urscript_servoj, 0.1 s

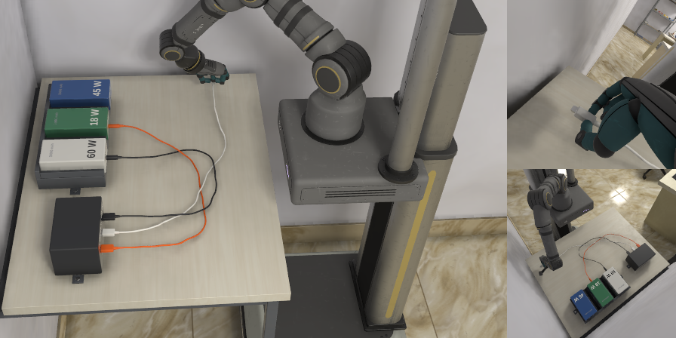R joints 44 57 13 87 134 -73 1, 322 -320 34, -1 -30 -95, -100 3 1, 4, tips 15 26 90, 15 48 91, 6 37 55. Torso joints 575. Base. Camera 413 1276 1281, -10 -71 -70, -99 9 5
servoj([0.7714, 0.9872, 0.2262, 1.5234, 2.3447, -1.2655, 0.0256])
rq_move(244)
set_thumb([0.015, 0.026, 0.090])
set_index([0.015, 0.048, 0.091])
set_middle([0.006, 0.037, 0.055])
set_torso([0.575])
set_base([0.000, 0.000, 0.0000])

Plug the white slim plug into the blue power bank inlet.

servoj([0.7109, 0.8957, 0.2559, 1.6129, 2.2289, -1.2251, -0.0807])
rq_move(255)
set_thumb([0.016, 0.030, 0.089])
set_index([0.016, 0.043, 0.090])
set_middle([0.006, 0.038, 0.053])
